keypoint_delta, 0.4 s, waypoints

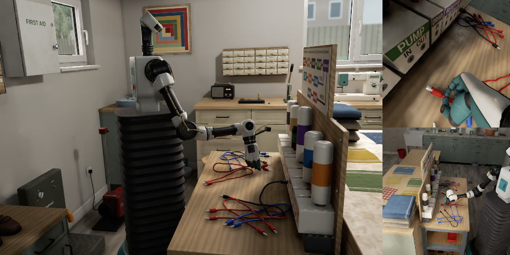R 330 579 1554, 31 91 28, -15 34 -93, 0, tips 18 39 106, 19 53 109, 6 45 62, -11 43 56, -22 42 51. Base. Camera 593, -1 22 98, 100 4 0

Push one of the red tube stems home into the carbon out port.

R501501500499498504498501495t503523482i506476479m500500500r500500500l501499501 B500500500
